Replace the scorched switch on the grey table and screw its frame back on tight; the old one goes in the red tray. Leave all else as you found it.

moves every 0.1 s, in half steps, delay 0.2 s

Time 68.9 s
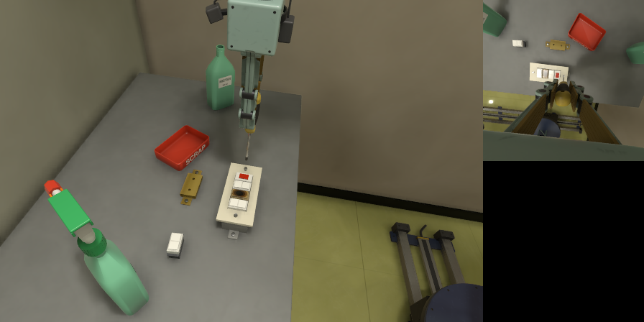C547 R503595374500600499519501598031e594444340

R500524500
R500534500
R500530500
R500522500500498500500
R500516500500492500500
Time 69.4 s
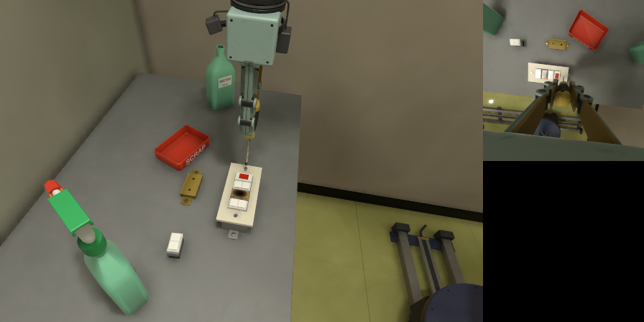C547 R503601374500600499519501598031e592448340

R500508500500472500500
R500504498500448500500
R500504496500430500500
R500504496500422500500
R502504496500418500500
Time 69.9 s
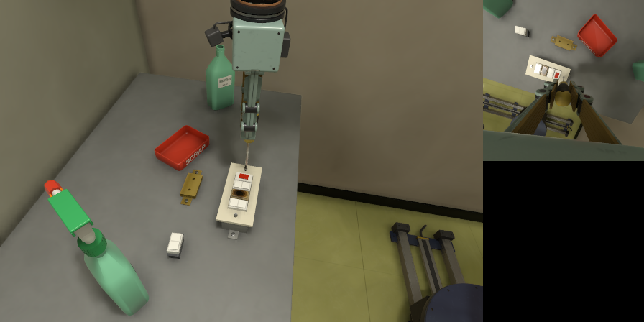C547 R503603374500600499483501599031e592449340

R502504496500416500500
R502504496500416500500
R502504498500416498500
R502504498500416498500
R504504498500418500500
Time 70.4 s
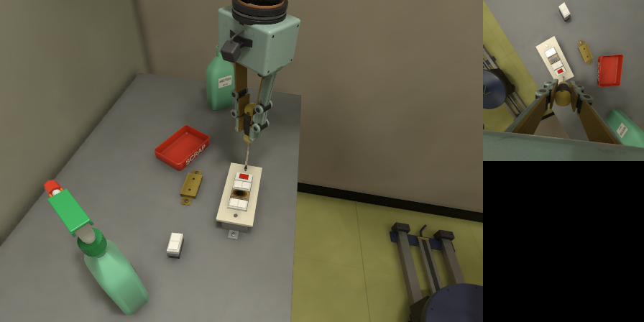C547 R503603373501600500419501558031e592448340

R504504498500418500500
R502504500500416498500
R502504500500416498500
R504504500500416500500
R504504500502418500500
